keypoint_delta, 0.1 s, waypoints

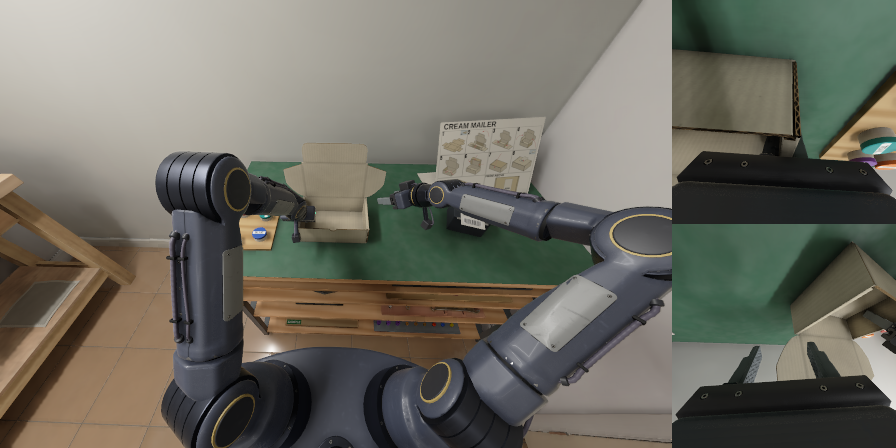R 182 522 561, -43 65 63, -85 -5 -52, 65. L -122 628 557, 2 86 51, -100 0 4, 9. Base. Camera 655, 0 76 65, 100 0 0

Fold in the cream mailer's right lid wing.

R571494573438467504467474468 L500503500510499501491498502 B500500500
